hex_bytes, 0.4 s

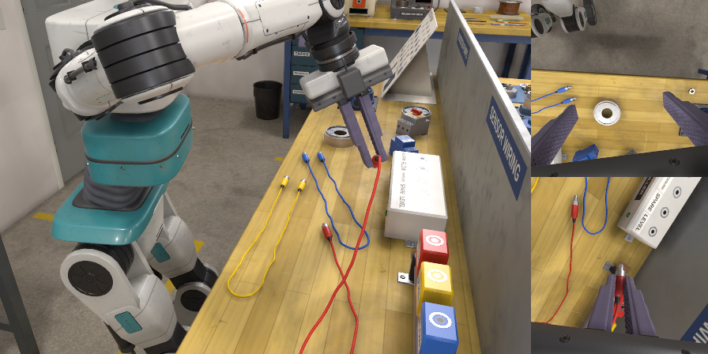R 179 331 684, 41 91 -6, 91 -39 14, 13. L 104 264 1299, 0 100 0, 7 0 100, 128. Base. Camera 548, 0 48 88, 100 0 0

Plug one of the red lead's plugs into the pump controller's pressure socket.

9EDA1D8BD7786454CAFF3800800800800800800000800800800
